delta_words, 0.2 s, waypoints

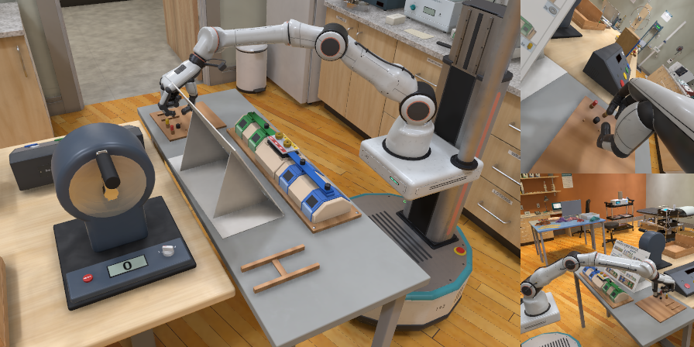R -281 775 1418, -9 100 -5, -85 -10 -52, 8, tips 24 45 155, 25 88 157, 9 61 106, -14 57 94, -30 55 84. Base. Camera 825, 1 59 81, 100 -2 0

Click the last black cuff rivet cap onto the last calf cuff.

R left 1 down 8 near 7 tipaway 0 open 1t500500500i500500500m500501500r500500499l500500500 B500500500
